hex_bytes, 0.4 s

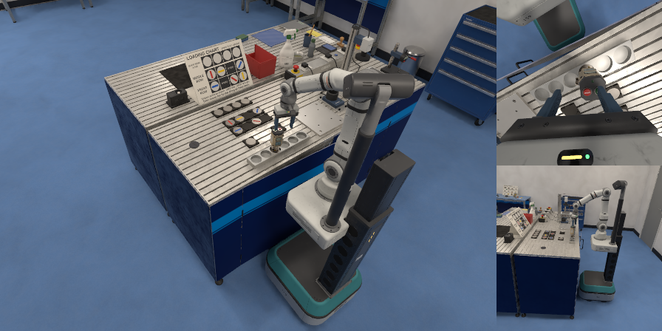R 209 994 1229, -1 100 0, -96 -1 -26, 70. Base. Camera 2071, 2 72 69, 100 -3 0

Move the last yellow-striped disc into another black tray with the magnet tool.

7FF8087F98008008005D9800800800
